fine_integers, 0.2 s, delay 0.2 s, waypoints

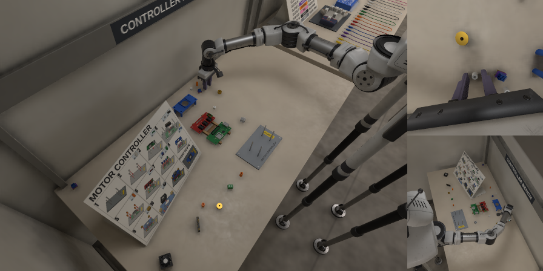R 865 120 16, 1 -1 -100, -4 100 -1, 28. Base. Camera 324 872 900, 33 -45 -83, -79 -62 2
86464,12024,1592,-585,31333,-153,2815,0,0,0

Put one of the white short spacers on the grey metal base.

86454,12002,1618,-454,31353,-16,15,8,6,1
